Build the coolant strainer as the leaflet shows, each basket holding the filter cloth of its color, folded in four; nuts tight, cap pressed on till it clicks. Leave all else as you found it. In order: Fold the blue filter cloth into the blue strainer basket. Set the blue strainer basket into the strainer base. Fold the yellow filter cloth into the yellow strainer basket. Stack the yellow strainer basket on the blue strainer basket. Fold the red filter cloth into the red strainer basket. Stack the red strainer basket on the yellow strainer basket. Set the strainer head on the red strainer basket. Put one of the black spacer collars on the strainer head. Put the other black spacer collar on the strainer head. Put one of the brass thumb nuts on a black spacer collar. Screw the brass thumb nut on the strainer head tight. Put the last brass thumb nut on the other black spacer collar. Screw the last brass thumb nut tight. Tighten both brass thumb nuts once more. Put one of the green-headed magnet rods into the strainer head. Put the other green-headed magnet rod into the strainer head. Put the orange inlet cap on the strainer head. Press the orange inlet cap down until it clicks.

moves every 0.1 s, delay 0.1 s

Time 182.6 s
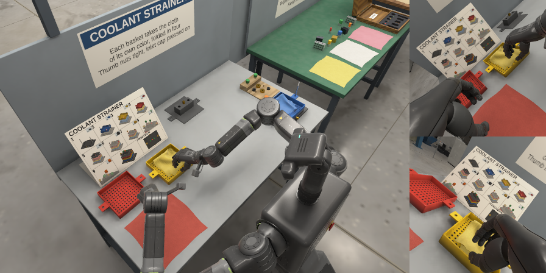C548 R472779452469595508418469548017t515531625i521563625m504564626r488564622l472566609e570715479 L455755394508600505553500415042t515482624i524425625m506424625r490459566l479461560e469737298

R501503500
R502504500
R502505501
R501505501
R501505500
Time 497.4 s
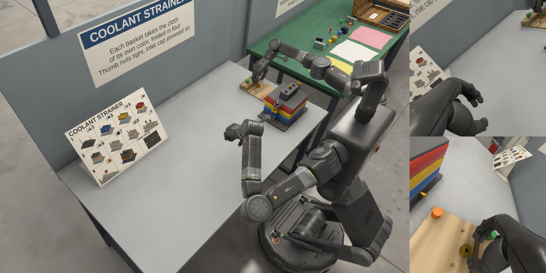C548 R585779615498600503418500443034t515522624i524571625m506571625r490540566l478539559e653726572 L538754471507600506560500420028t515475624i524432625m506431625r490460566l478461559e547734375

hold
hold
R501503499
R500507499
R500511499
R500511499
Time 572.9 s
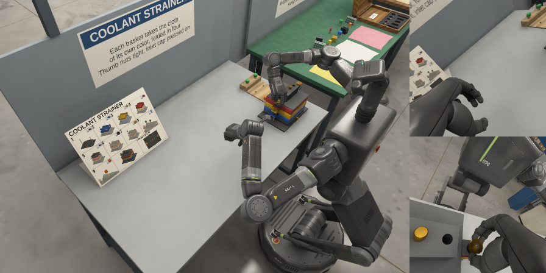C548 R596755540500600500537500407021t515529624i524566625m506565624r490540559l479540554e658712574 L538754471507600506560500420028t515475624i524432625m506431625r490460566l478461559e547733375

Rt503519494i498490497l500501498
R502500500500504500500t502515496i499491498m500494498r500501498
R502500500500512500500l500501499
R502500500500518500500t503517494i499491497m500493497r499501499e514498506
R502500500500520500500t503520493i498490497m500492497r499502499
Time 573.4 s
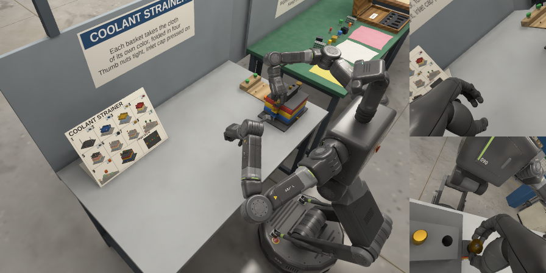C548 R596755540500600500531500405021t515529624i524566625m506565624r490542556l478541551e660712575 L538754471507600506560500420028t515475624i524432625m506431625r490460566l478461559e547733375

R502500500500521500500t504523492i498488496m500491496
R501499500500521500500t504524491m500490496
R501499500500521501500
R502499500499521501500e519495505
R502499500499520501500t503516495i499491497m500494498
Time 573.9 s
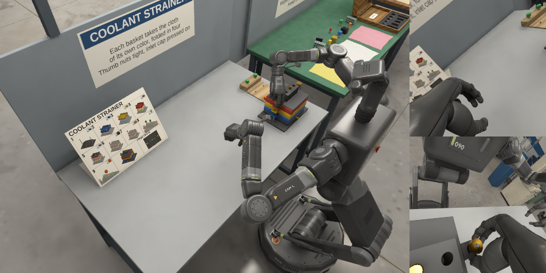C548 R596755540500600500497500400020t515530623i524566625m506565624r490543556l478542551e668712578 L538754471507600506560500420028t515475624i524432625m506431625r490460566l478461559e547734375

R502499499500520500500t503515496
R502500499500520500500t503518494i499490497m500493497
R501499500500520500500t503521493i498489497m500491497
R501499500500520501500t504524491i498488496m500490496
R502499499500520501500
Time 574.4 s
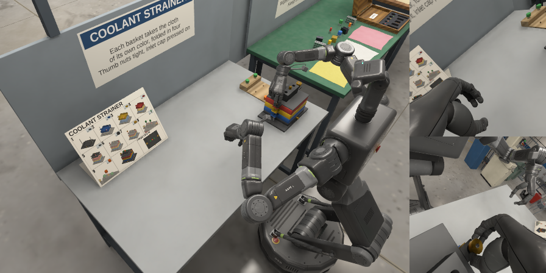C548 R597755540500600500463500407021t515529623i524565625m506565624r490543556l478542551e677710579 L538754471507600506560500420028t515475624i524432625m506431625r490460566l478461559e547733375

R501499500500521500500t503517495i499491498m499494498e516493502
R501499499500520500500
R501499499500520500500t503520494i498490497m499492497
R501499499500520501500t502517495i498491497m500494498e515488499
R501500500500521500500t503520493i498490497m500493497
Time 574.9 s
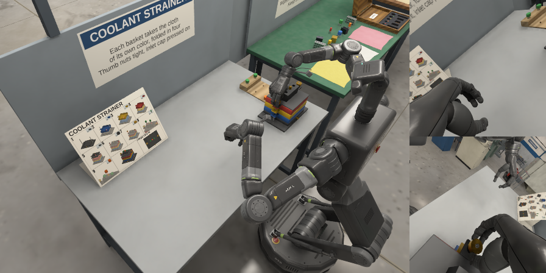C548 R597755540500600500434500425021t515529624i524565625m505564624r490543556l478542551e685707580 L538754471507600506560500420028t515475624i524432625m506431625r490460566l478461559e547734375

R501500500500521500500t503523492i498488497m500491497
R501500500499516500500t503516495i499492498m500495498
R500499500499509501500t503517495i499491497m500494498
R500499500500503500500t503516495i499492497
Rt503519494i499490497m500493497
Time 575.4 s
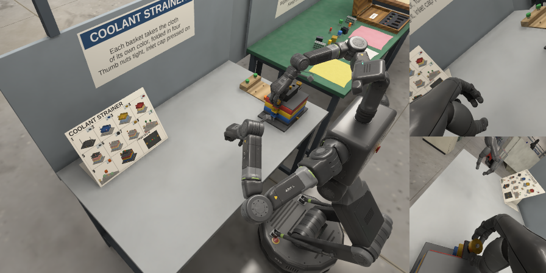C548 R597755540500600500416499446021t515529623i523566625m506564624r490543556l478542551e690703579 L538754471507600506560500420028t515475624i524432625m506431625r490460566l478461559e547733375

Rt502517495i499491498m500494498
R500499499500501500500t502516495
R501500499500507500500t502519494i498490497m500493497
R501500499500515500500t503522493i498489497m500492497
R501500500500520501500t503524491i498488496m500491496
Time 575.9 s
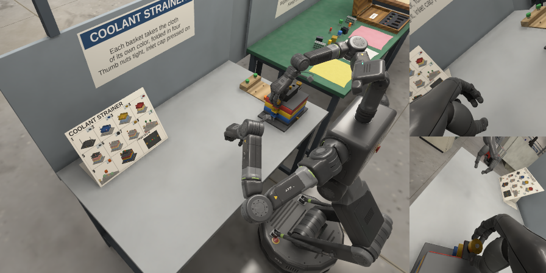C548 R597755540500600500413500450021t515529624i524565625m506564624r490543556l478542551e690702579 L538754471507600506560500420028t515475624i524432625m506431625r490460566l478461559e547733375

R500499500500521501500t504524491e504484495
R500500500500520500500
R500499500500520500500
R500499500500520500500
R500499500500521500500
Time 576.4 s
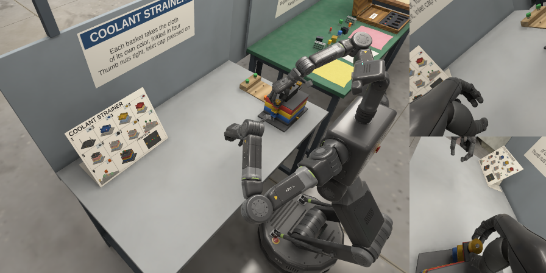C548 R597755539500600500402500482020t515529623i524565625m506564624r490543556l478542551e691695577 L538754471507600506560500420028t515475624i524432625m506431625r490460566l478461559e547734375

R500499500500521500500e493488495
R500499500500521500500
R500499500500520500500
R500500500500521500500
R500500500500521500500e486489494
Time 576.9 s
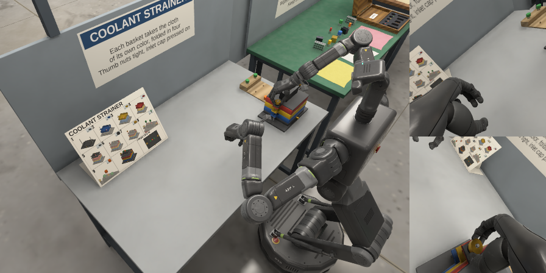C548 R597755539500600500401500517020t515529623i524565625m506564624r490543556l478542551e688690575 L538754471507600506560500420028t515475624i524432625m506431625r490460566l478461559e547734375

R500499500500521500500
R500499500500521500500
R500500501500521500500
R500500501500520500500
R500499501500521500500e480489490
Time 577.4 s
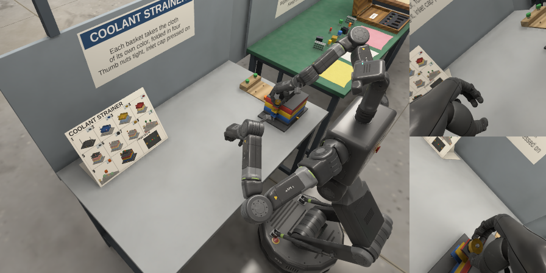C548 R597755539499600500413499550020t514529623i524565625m506564624r490543556l478542551e681686572 L538754471507600506560500420028t515475624i524432625m506431625r490460566l478461559e547734375

R499499501500521499500
R500500501500520499500
R500499501501513500500
hold
hold
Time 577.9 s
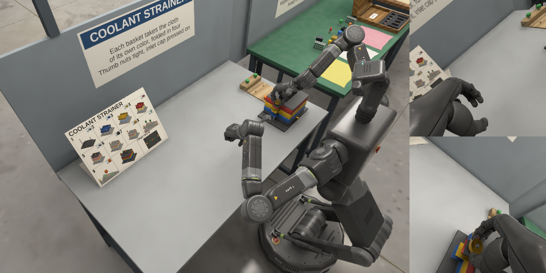C548 R597755539500600500432500573020t514529623i524565625m506564624r490543556l478542551e673681568 L538754471507600506560500420028t515475624i524432625m506431625r490460566l478461559e547733375

hold
R500500502499508499500t506524492i498488496
R500500501499516499500
R500499501500520500500
R500500501500521500500e481493488
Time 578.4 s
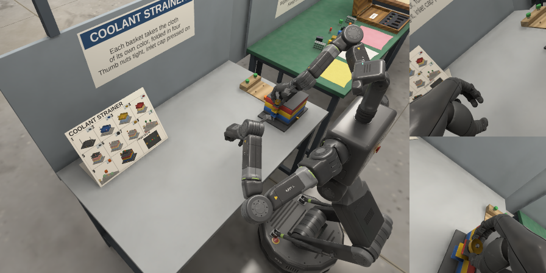C548 R597755539500600500441500581020t514529623i524565625m506564624r490543556l478542551e670681567 L538754471507600506560500420028t515475624i524432625m506431625r490460566l478461559e547733375

R500500501500521500500
R500499501500521500500
R500499501500521500500t508524491
R500500501500521499500
R500500501500521499500
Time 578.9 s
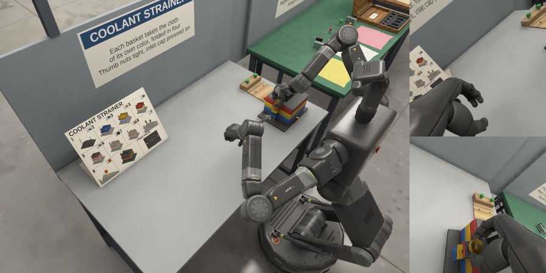C548 R597755539499600500471500596021t513529623i524565625m506565624r490543556l478542551e661678561 L538754471507600506560500420028t515475624i524432625m506431625r490460566l478461559e547734375

R500499501500521500500
R501499502500521500500e485498489
R501500502500521500500
R501500502500522499500
R501500502499522499500
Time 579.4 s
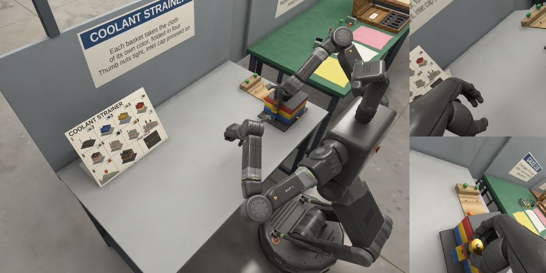C548 R597755539499600500506500600021t513529623i524565625m506565624r490543556l478542551e654678557 L538754471507600506560500420028t515475624i524432625m506431625r490460566l478461559e547734375

R501500502499521500500t510525491
R501500501500521500500
R503499501500521499500
R503499500499522499500
R503500500499522500500t505524492i498491497m499488496
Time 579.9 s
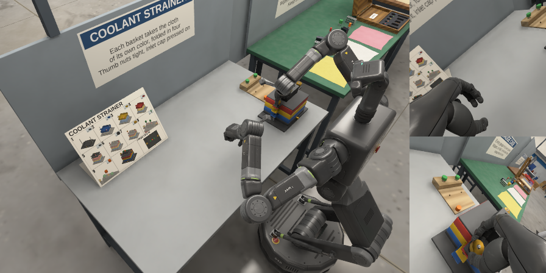C548 R596756539499600501539500592020t516530623i524563624m506566624r490543556l478542551e648679554 L538754471507600506560500420028t515475624i524432625m506431625r490460566l478461559e546734375

R504500500499520500500e492501494
R504500500499514500500e495501496
hold
hold
hold
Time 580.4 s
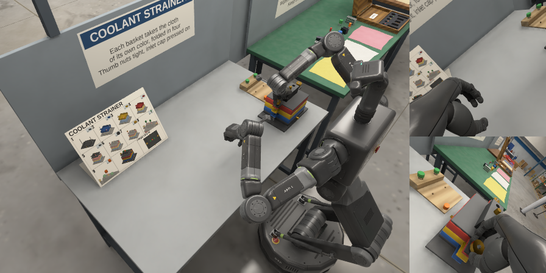C548 R596755539500600501561499579020t515530624i523563624m507567625r490543556l478542551e645680552 L538755471507600506560500420028t515475624i524432625m506431625r490460566l478461559e546734375

hold
Rt504512496i499496498m499493497
Rt500500499i500499500m500499500
Rt500499500i500501500m500501500
Rt500499500i500502500m500502500
Rt501499500i500502500m500503500
Ri500502500
R504500500498496500500t501499500m499503500
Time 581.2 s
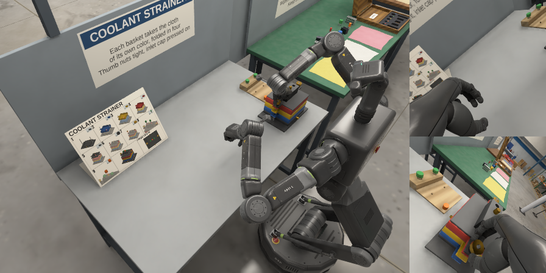C548 R596755539500600501562499579024t514527624i524566625m507568626r490543556l478542551e645680552 L538754471507600506560500420028t515475624i524432625m506431625r490460566l478461559e546734375

R504499500498489500500m499504499
R504498500499483500500
R503497501499480500500
R503496502499479500500m500504500
R502496501498479500500i499499500m500505501
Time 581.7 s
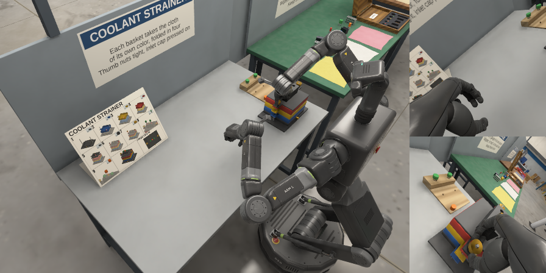C548 R596755539500600501543499590026t515527624i524567625m506568624r490543556l478542551e647679553 L538754471507600506560500420028t515475624i524432625m506431625r490460566l478461559e546734375

R502497501499480500500
R501499500499480500500t499501500i500499500
R501499500500480500500t500499501i500502501m500500501r500497510l501497509e511496505
R502499500499480500500t500503500i500500501m500498500
R502499500500480500500t501510498i500497499m500494498r500498506l501498505
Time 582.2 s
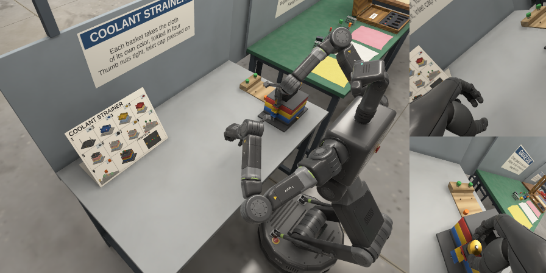C548 R596754539500600501510499600029t515525624i523567625m506572626r490541560l479540555e653678556 L538754471507600506560500420028t515475624i524432625m506431625r490460566l478461559e546734375

R502499500500480500500t500499500i500501500m500497500r500500502l500500502
R501499500500480500500r500500502l500500501
R501499501500480500500i500502500r500500502
R501499500500480500500
R502499500500480500500
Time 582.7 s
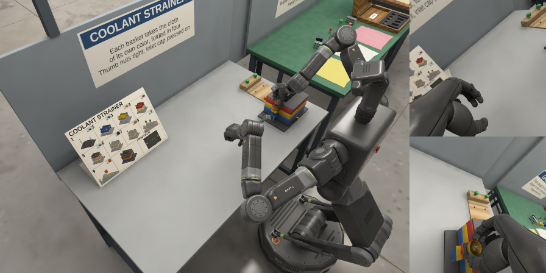C548 R597754539500600500476500597029t515525624i523569625m506569626r490540566l478539560e660678560 L538754471507600506560500420028t515475624i524432625m506431625r490460566l478461559e546734375

R501500500500480500500e517502510
R501500501500481500500
R501499501500481500500
R501499500500480500500
R502499500499480501500
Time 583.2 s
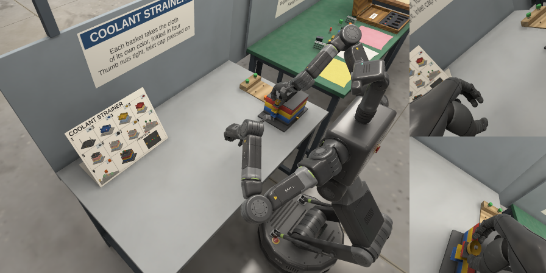C548 R597754539500600501445500583029t515525624i524569625m506569626r490540566l478539560e668680565 L538754471507600506560500420028t515475624i524432625m506431625r490460566l478461559e547734375

R502499501499481501500e519507509
R502499501500481500500
R501499501500480500500
R501499500500480500500
R501500500500480500500
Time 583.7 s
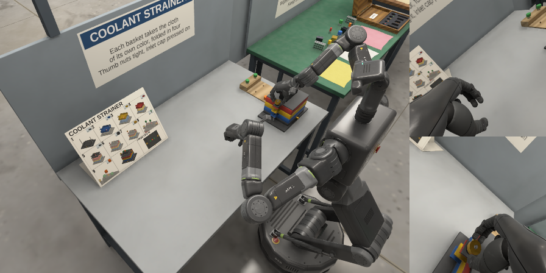C548 R597754539500600500420500560029t515525624i524569625m506569626r490540566l478539560e677683570 L538754471507600506560500420028t515475624i524432625m506431625r490460566l478461559e547734375

R501500500500480500500
R501500501500480501500e517508506
R501499501500481501500
R502499501500481500500
R501500500499480500500
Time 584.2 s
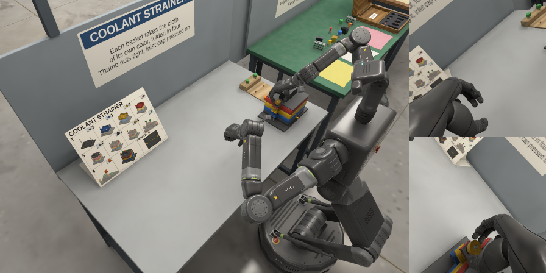C548 R597754539500600501405499530029t515525624i524569625m506569626r490540566l478539560e685688574 L538754471507600506560500420028t515475624i524432625m506431625r490460566l478461559e547734375

R501501501499480500500
R501503501500484500500t500502500m500499500
R501504501t500509498i500497499m500495498r500500499l501500499
R501503500t500502500i500499500m500498500r501500500l501500500
Rt500506499i500498500m500497499r500500499
